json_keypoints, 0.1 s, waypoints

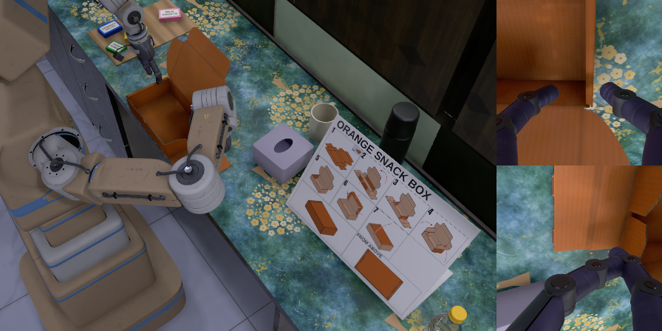R 396 -261 918, 7 35 -94, -4 94 34, 0, tips 0 31 133, 0 37 155. L 408 95 911, 12 -7 -99, -2 100 -7, 38, tips 0 27 146, 0 -27 147. Base. Camera -32 -1018 2006, 35 49 -80, 81 -58 0
{"right": {"points": [387.2, -302.5, 1030.3, 396.1, -270.3, 914.6, 395.2, -251.6, 921.5], "thumb": [0.0, 31.2, 133.0], "index": [0.0, 36.9, 155.2]}, "left": {"points": [394.0, 103.2, 1029.6, 407.6, 123.4, 908.6, 408.4, 65.8, 912.8], "thumb": [0.0, 27.4, 146.0], "index": [0.0, -26.9, 146.7]}, "base": [0.0, 0.0, 0.000]}

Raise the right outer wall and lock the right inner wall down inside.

{"right": {"points": [389.8, -339.4, 992.1, 399.0, -312.4, 875.1, 398.1, -293.4, 881.2], "thumb": [0.0, 33.3, 130.9], "index": [0.0, 18.8, 153.2]}, "left": {"points": [393.4, 102.8, 1029.1, 407.2, 124.1, 908.3, 408.1, 66.3, 912.1], "thumb": [0.0, 26.7, 145.4], "index": [0.0, -27.4, 146.3]}, "base": [0.2, -0.5, -0.001]}
